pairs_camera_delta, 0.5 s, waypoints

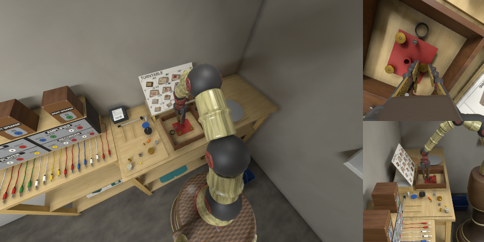R -8 -4 1042, 0 60 80, -82 -46 35, 26. Base. Camera 899, 0 -59 -80

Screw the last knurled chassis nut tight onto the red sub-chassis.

position x=+0 y=+1 z=+1 rotation rx=+0.0 ry=+0.1 rz=+0.2 grip=-9 | base forward=+0 left=+0 turn_left=+0.0
